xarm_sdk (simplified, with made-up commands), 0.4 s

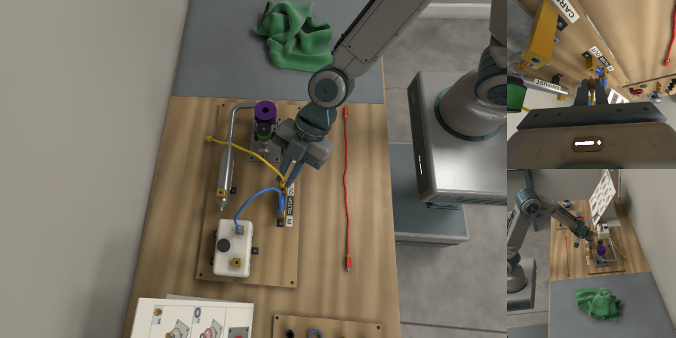R 516 233 82, 32 53 -78, -86 51 -1, 12. Camera 528 467 759, 8 -35 -93, -100 -7 -6
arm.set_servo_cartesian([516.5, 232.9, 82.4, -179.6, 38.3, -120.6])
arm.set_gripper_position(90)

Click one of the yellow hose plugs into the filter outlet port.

arm.set_servo_cartesian([515.8, 233.9, 78.5, -179.6, 38.1, -120.4])
arm.set_gripper_position(3)
